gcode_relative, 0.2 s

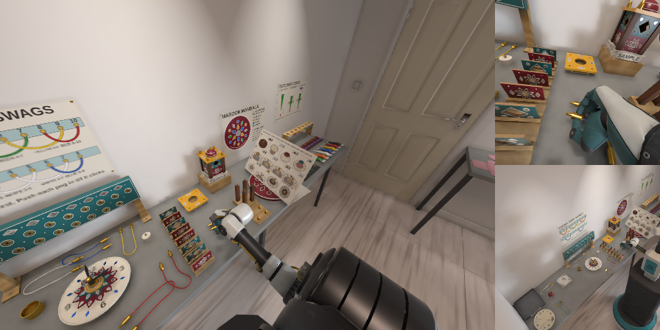R 487 -282 27, 14 39 -91, 94 -33 0, 1, tips 18 34 106, 19 57 108, 7 44 67, -10 40 60, -21 40 54. Base. Head -45 35. Camera 56 -67 717, 58 -58 -58, -71 -71 0

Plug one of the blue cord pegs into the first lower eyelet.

G91 G1 X5.8 Y1.1 Z29.7 A1.5 B-0.1 C-1.5 S0.0
M100 (middle) 0.0 0.0 -1.9
M100 (ring) 0.1 0.8 -1.4
M100 (little) -0.4 1.1 -0.6
